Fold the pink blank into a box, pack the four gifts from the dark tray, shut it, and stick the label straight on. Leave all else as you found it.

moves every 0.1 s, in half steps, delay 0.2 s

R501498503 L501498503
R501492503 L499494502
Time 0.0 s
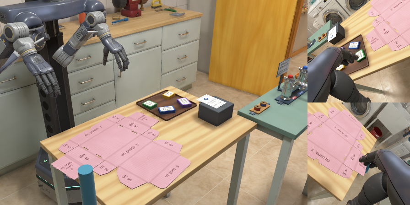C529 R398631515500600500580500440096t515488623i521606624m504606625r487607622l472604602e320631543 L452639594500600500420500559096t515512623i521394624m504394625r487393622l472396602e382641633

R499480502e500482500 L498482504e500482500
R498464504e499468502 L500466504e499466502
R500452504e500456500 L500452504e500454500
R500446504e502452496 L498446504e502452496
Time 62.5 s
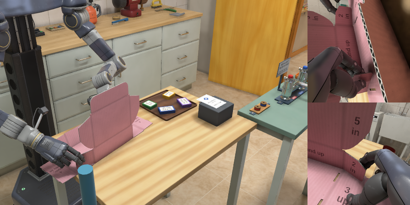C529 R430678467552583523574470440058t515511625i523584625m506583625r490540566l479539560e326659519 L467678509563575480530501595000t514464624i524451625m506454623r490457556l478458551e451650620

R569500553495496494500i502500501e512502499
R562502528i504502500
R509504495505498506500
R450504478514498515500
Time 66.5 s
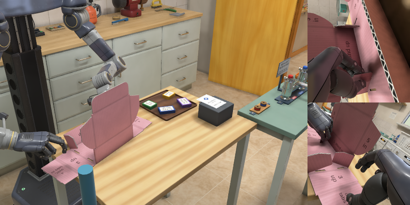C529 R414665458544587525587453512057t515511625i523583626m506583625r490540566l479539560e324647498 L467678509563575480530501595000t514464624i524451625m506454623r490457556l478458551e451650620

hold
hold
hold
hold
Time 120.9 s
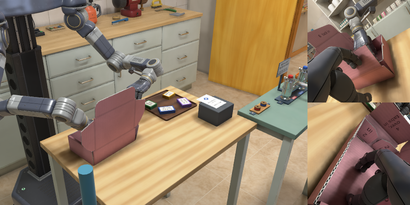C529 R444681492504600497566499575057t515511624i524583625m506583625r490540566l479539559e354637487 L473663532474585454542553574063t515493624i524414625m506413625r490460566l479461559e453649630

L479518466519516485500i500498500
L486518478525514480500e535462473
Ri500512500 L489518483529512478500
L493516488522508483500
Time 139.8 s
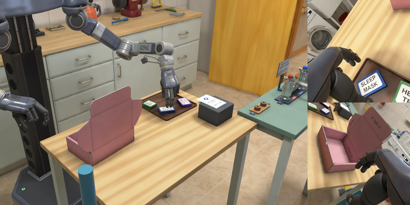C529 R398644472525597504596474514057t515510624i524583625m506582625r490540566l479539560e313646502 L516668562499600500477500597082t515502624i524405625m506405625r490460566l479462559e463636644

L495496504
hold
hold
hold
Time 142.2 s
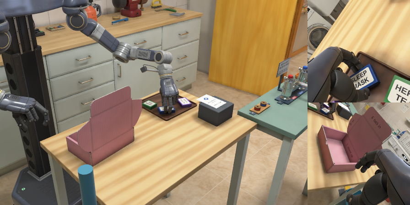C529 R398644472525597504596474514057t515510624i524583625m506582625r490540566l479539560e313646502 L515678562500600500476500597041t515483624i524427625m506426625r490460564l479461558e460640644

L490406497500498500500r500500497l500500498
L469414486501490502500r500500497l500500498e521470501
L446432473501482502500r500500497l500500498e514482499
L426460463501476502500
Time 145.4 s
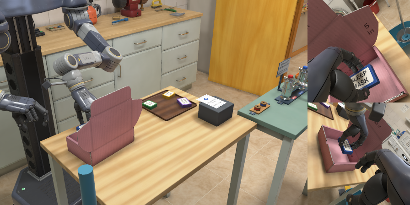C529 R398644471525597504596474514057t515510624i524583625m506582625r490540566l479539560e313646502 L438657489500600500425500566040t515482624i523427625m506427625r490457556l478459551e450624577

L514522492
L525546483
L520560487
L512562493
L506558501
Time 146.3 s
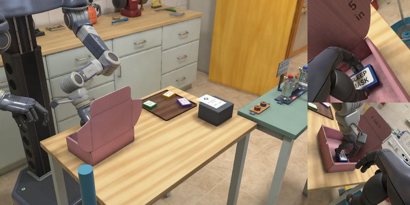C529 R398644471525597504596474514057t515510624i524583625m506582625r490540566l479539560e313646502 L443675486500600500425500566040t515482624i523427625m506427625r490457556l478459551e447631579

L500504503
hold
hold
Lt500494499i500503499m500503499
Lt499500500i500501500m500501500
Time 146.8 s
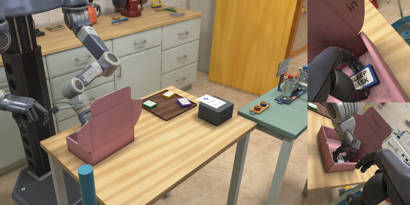C529 R398644471525597504596474514057t515510624i524583625m506582625r490540566l479539560e313646502 L443679486500600500425500566041t515483624i524427625m506427625r490457556l478459551e447631580

Lt500501500i500498500m500498500
Lt500502500i500497500m500497500
Lt500503500i500496500m500496500
Lt500507500i500492500m500492500r500501502l500501501
Lt500514500i500484500m500485500r500503503l501503503
Lt501513500i500484500m500485500r500501505l501502505
Li500490500r500501503
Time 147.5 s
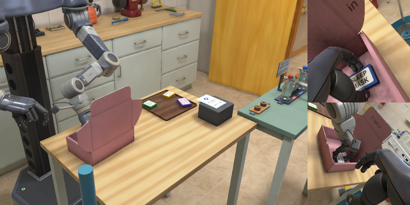C529 R398644471525597504596474514057t515510624i524583625m506582625r490540566l479539560e313646502 L443679486500600500425500566050t514487624i524422625m506421625r490457556l478459551e447631580

Lm500495500r500500502l500500502
Lm500498500r500500502l500500502
Lr500500502
Lr500500502
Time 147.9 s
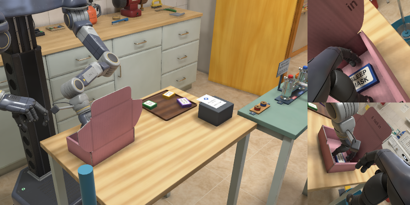C529 R398644471525597504596474514057t515510624i524583625m506582625r490540566l479539560e313646502 L443679486500600500425500566079t515500624i524406626m506406626r490459562l478461556e447631580

Lr500500502l501500502
L500494503r500500502
L500490503r500500502l500500502
L500470503
L498438504r500501501
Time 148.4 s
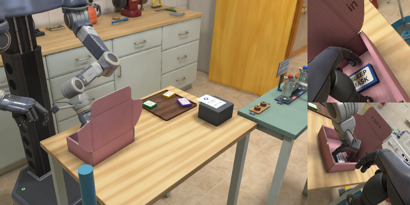C529 R398644471525597504596474514057t515510624i524583625m506582625r490540566l479539560e313646502 L443679486500600500425500566079t515500624i524406626m507406626r490459565l479461559e447631580

L493418510
L487414523
L483424543e520484507
L479436567e526494520
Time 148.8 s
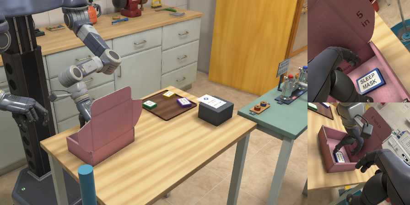C529 R398644471525597504596474514057t515510624i524583625m506582625r490540566l479539560e313646502 L442665487500600499425500566079t515500624i524406626m507406626r490460566l478461560e449628579

L496456584e531508540
L533478588503498500500e535518559
L560494585504498502500e538522572
L571500582e535522579
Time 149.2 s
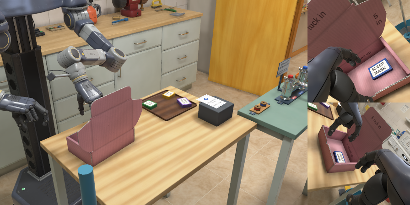C529 R398644471526597504596474514057t515510624i524583625m506582625r490540566l479539560e313646502 L440653502500600499425501566079t515500624i524406626m507406626r490460566l478461560e455627584

L572500581501498502500e531522582
L570500580501498502500e524520583
L570500580e516516583
L571500579503498500500
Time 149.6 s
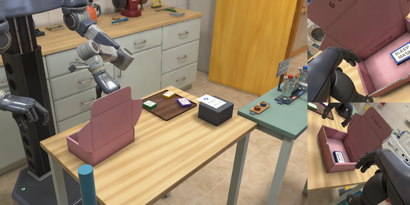C529 R398644471525597504596474514057t515510624i524583625m506582625r490540566l479539560e313646502 L456653520499600500424499565079t515500624i524406626m507406626r490460566l478461560e462632602

L572500581
L571500582501498502500
L568500581e495510579
L566500583e491508577
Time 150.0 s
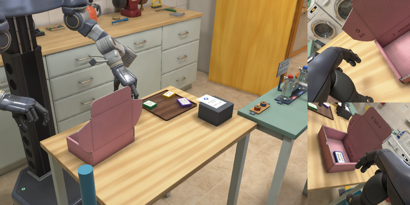C529 R398644471526597504596474514057t515510624i524583625m506582625r490540566l479539560e313646502 L472653537498600501423498564079t515500624i524406626m507406626r490460566l478461560e464636620

L563502585500498500500e482510575
L562504586500496500500e477512571
L562504586e473510566
L562504586499498498500e471508560
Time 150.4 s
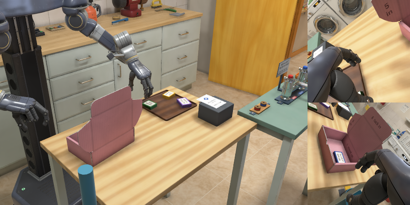C529 R398644472525597504596474514057t515510624i524583625m506582625r490540566l479539560e313646502 L486653555498600501422497563079t515500624i524406626m507406626r490460566l478461560e462639638

L562502586e472506555
L562504586500498497500e474502548
L562504586500496497500e476500544
L562504586499496498500e479498539
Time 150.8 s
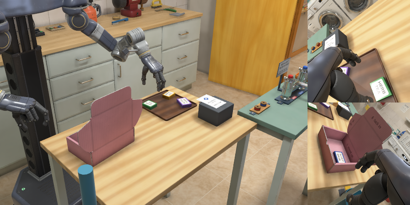C529 R398644472525597504596474514057t515510624i524583625m506582625r490540566l479539560e313646502 L500654574499600501422498562079t515500624i524406626m507406626r490460566l478461560e455641652

L560506585e481496535
L560514580499498498500e482496529
L547534565
L524562537
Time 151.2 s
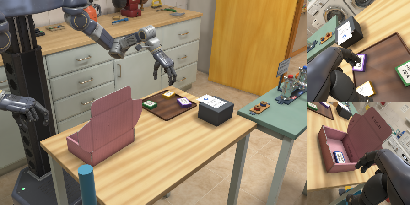C529 R398644472525597504596474514057t515510624i524583625m506582625r490540566l479539560e313646502 L514656593499600500420500560079t515500624i524406626m507406626r490460566l478461560e450641661

L508560514
L500528503
hold
L497498500
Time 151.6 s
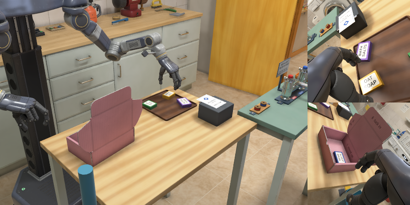C529 R398644472525597504596474514057t515510624i524583625m506582625r490540566l479539560e313646502 L520667600500600500420500560079t515500624i524406626m507406626r490460566l478461560e444645662

hold
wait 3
L499498498
hold
L498498501
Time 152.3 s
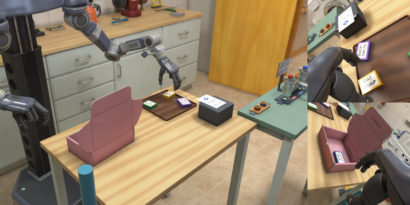C529 R398644472525597504596474514057t515510624i524583625m506582625r490540566l479539560e313646502 L519667600500600500420500560079t515500624i524406626m507406626r490460566l478461560e444645662

hold
L498504501500498500500t500496500i500503500m500504500
L501526504500496500500t500495500i500504500
L505548506500494500500i500504500m500505500
L504554505t500495500i500504500m500505500
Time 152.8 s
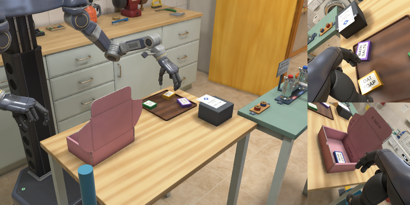C529 R398644472525597504596474514057t515510624i524583625m506582625r490540566l479539560e313646502 L520668600500600500419500559075t515498624i524408626m506408626r490460566l478461560e444645662

L500546503t500496500i500504500m500505500
L500526503t500496500i500504500m500505500
Lt500496500i500504500m500505500
Lt500496500i500504500m500505500
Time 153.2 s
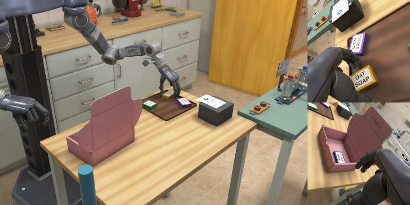C529 R398644472525597504596474514057t515510624i524583625m506582625r490540566l479539560e313646502 L520679600500600500418500557064t515493624i524413626m506414626r490460566l478461560e440649660

Lt500496500i500504500m500505500
Lt500496500i500505500m500505500
Lt500496500i500505500m500506500
Lt500496500i500505500m500506500
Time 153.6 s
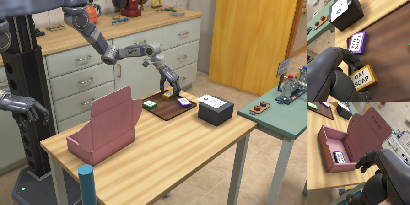C529 R398644472525597504596474514057t515510624i524583625m506582625r490540566l479539560e313646502 L520679600500600500418500557054t515488624i524418626m506420626r490460566l478461560e439649660

L498500501t500496500i500505500m500506500
Lt500496500i500506500m500506500
Lt500496500i500506500m500506500
Lt499500500i500506500m500501500
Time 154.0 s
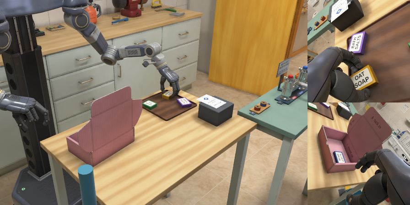C529 R398644472525597504596474514057t515510624i524583625m506582625r490540566l479539560e313646502 L520679600500600500418500557042t515484624i524425626m506428626r490460566l478461560e439649660

Li500506500m500500499
L498494501t500497500i500501500m500503499e504494505
L498470501t501491499i500502499m500505499r500500499l501500499e513486510
L498442501t501486498i499503499m500507499r500500497l501500497e524480512
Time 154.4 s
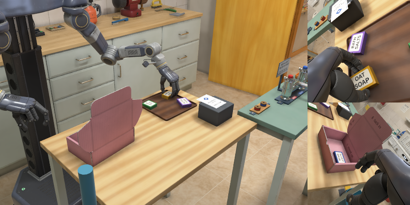C529 R398644472525597504596474514057t515510624i524583625m506582625r490540566l479539560e313646502 L520679600500600500418500557040t515485625i524431626m506429626r490460566l478461560e439649660

L497418500t501486498i499505499m500507498e534472512
L494406495t501486498i499507499m500508498r500500497l501500497e541464511
L479412476r500500497l501500497e541466504
L465430454r500500497e537474492
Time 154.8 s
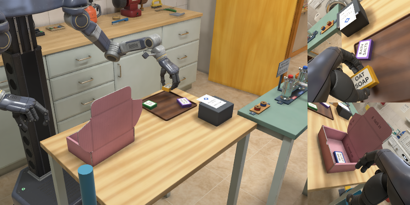C529 R398644472525597504596474514057t515510624i524583625m506582625r490540566l479539560e313646502 L520665600500600500418500557037t515482625i524430626m507430626r490460563l479461557e444645662

L451458437501502502500r500500497l500500498e530486480
L443484426501504502500e522498470
L439496421501504502500m499508497r500499497l500499498e519504465
L439500421501504502500e521502461
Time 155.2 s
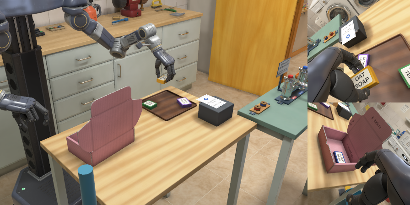C529 R398644472525597504596474514057t515510624i524583625m506582625r490540566l479539560e313646502 L512653589500600501419499558037t516482625i524431626m507430626r491460560l479461554e451640661

L439500421501504502500e524500459
L437500422500504503500r499499499l500499499e525498453
L439498421498504501500e525496448
L439498421500504500500e526494442
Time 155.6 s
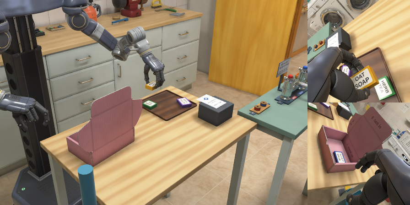C529 R398644472525597504596474514057t515510624i524583625m506582625r490540566l479539560e313646502 L498653571499600502420498560037t516483625i524431626m506431626r491460557l479460552e456640652

L439498421500504500500m500507498r500498499l500499499e525492438
L439498421501504502500e523490432
L439500424501504502500e519488430
L437500425e513488429
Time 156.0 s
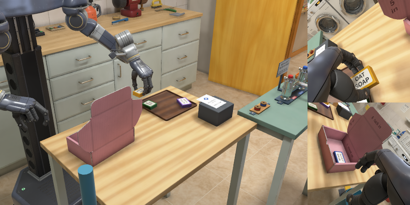C529 R398644472525597504596474514057t515510624i524583625m506582625r490540566l479539560e313646502 L485653553498600502422497563037t516483625i524431626m506431626r490458556l478459551e462639640

L434500427499502498500e508490428
L429500428496504498500e501492426
L431502430e498490426
L431502430499502498500e494488424
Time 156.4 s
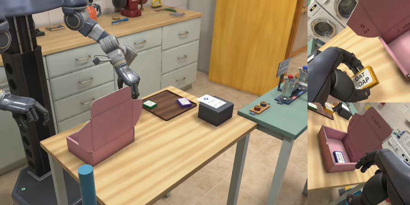C529 R398644471525597504596474514057t515510624i524583625m506582625r490540566l479539560e313646502 L471653536498600502424497564037t516483625i524431626m506431626r490457556l478458551e465636624

L432502429498502497500e487486421
L438504426496502498500e483486425
L463510423497502500500e482482431
L490514422e484480439
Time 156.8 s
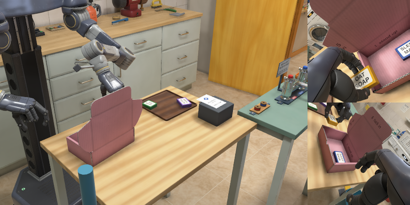C529 R398644471525597504596474514057t515510624i524583625m506582625r490540566l479539560e313646502 L456654520500600501425499566037t516483625i524431626m506431626r490457556l478458551e463634607

L501512452
L502504486
hold
hold
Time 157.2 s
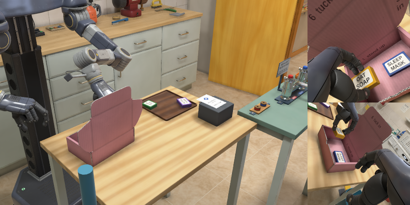C529 R398645471525597504596474514057t515510624i524583625m506582625r490540566l479539560e313646502 L453657506500600500425500566036t516482625i524431626m506431626r490457556l478458551e460630594

hold
hold
hold
L501498504
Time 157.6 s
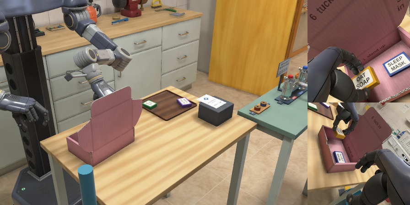C529 R398644471525597504596474514057t515510624i524583625m506582625r490540566l479539560e313646502 L453657506500600500425500566036t516482625i524431626m506431626r490457556l478458551e460630594

hold
hold
hold
L513522490
L525548480
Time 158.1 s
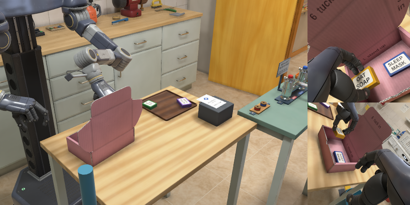C529 R398644471525597504596474514057t515510624i524583625m506582625r490540566l479539560e313646502 L453657506500600500425500566036t516482625i524431626m506431626r490457556l478458551e460630595

L521560484500498500500
L511562491
L503558498e492516509
L501550502
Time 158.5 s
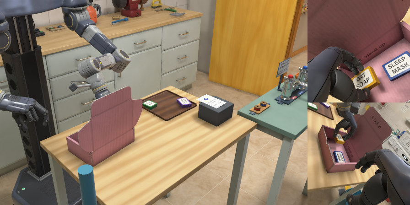C529 R398644471525597504596474514057t515510624i524583625m506582625r490540566l479539560e313646502 L457667503500600500425500566036t516482625i524431626m506431626r490457556l478458551e458633595

L502540503
L500532503
L500516503
hold
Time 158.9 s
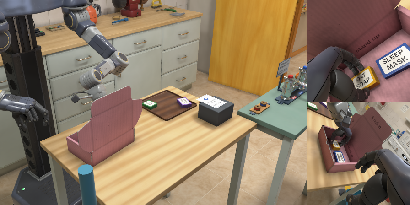C529 R398644471525597504596474514057t515510624i524583625m506582625r490540566l479539560e313646502 L458678503500600500424500566036t516483625i524431626m506431626r490457556l478458551e456636597

L500506503
hold
Lt500490499i500503499m500505499
Lt500496500i500501500m500502500
Lt500501500i500499500m500499500
Lt500502500i500498500m500498500
Lt500503500i500497500m500497500
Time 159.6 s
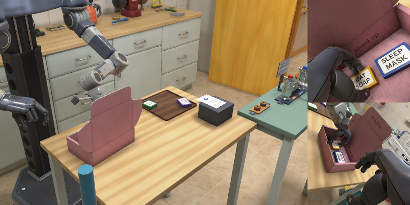C529 R398644472526597504596474514057t515510624i524583625m506582625r490540566l479539560e313646502 L458679502500600499425500566037t515484625i524431625m506432625r490457556l478458551e456637597

Lt500504500i500496500m500496500
Lt500510500i500486500m500486500r500500503l500501504
Lt500516500i500479500m500479500r500501504l500501503
Lt500521499i500475500m500475500r500502507l501502506
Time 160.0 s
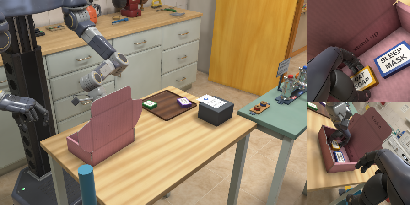C529 R398644471525597504596474514057t515510624i524583625m506582625r490540566l479539560e313646502 L457680502500600500424500566044t515487625i524428626m506428625r490457556l478458551e456637597

Lt500513499m500482500l500501503
Lt500505499r500500503l500500503
Lm500496499r500500502l500500502
Lt500499500r500500502
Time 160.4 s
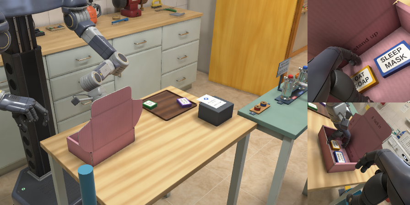C529 R398644471525597504596474514057t515510624i524583625m506582625r490540566l479539560e313646502 L457680503500600500424500566093t515508624i524400626m507401626r490459563l478461557e456637597

hold
Lr500501501l501500501
L500492503m499499500
L500482503
L500456503m500501500
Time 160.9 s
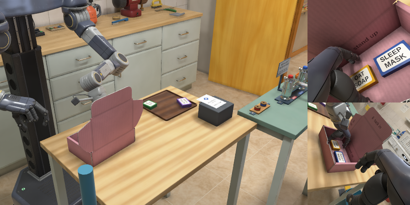C529 R398644471525597504596474514057t515510624i524583625m506582625r490540566l479539560e313646502 L457680503500600500424500566094t515508624i524399626m507398625r490459565l478461559e456637597

L496428505
L486416508e518468484
L475418514
L458428530
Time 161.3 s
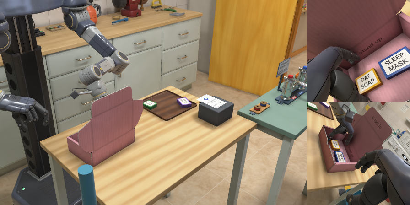C529 R398644471525597504596474514057t515510624i524583625m506582625r490540566l479539560e313646502 L457670503500600500424500565094t515508624i524399626m506398625r490460566l479461559e457635596

L451442545
L490464563
L541486577501500502500e524512564
L568498581502500503500e527512580
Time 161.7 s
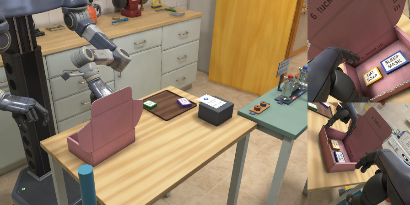C529 R398644471525597504596474514057t515510624i524583625m506582625r490540566l479539560e313646502 L449655508500600500425500566094t515508624i524399626m506398625r490460566l479461559e459631594

L571502582e518512579
L568500579504500502500
L568500579
L568500579
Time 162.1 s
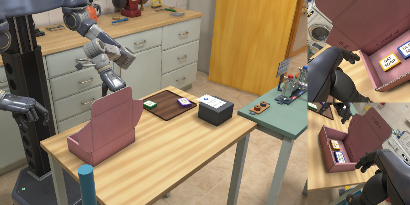C529 R398644472525597504596474514057t515510624i524583625m506582625r490540566l479539560e313646502 L461653525499600500424499565094t515508624i524399626m506398625r490460566l479461559e464634611

L565500581501498502500e494512580
L560502585500498500500e490510581
L557506587e478516583
L554508590499500498500e469520577
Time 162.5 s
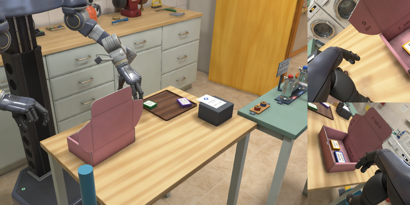C529 R398644471526597504596474514057t515510624i524583625m506582625r490540566l479539560e313646502 L476653543498600502424497565094t515508624i524399626m506398625r490460566l479461559e464638628

L551508589e463518574
L549516586499498498500e457518569
L544528580498498497500e451520558
L529550554
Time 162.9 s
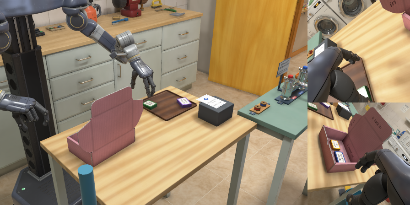C529 R398644472525597504596474514057t515510624i524583625m506582625r490540566l479539560e313646502 L488655562499600501424498565094t515508624i524399626m506398625r490460566l479461559e457642646

L513566523
L503546508
hold
L498500501
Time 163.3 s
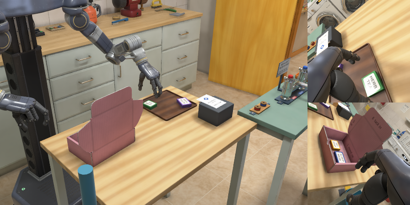C529 R398644472525597504596474514057t515510624i524583625m506582625r490540566l479539560e313646502 L495665574500600499424500564094t515508624i524399626m506398625r490460566l479461559e446648655

hold
hold
hold
L500524500500496500500t500494500i500503499m500506500
L501550502500494500500
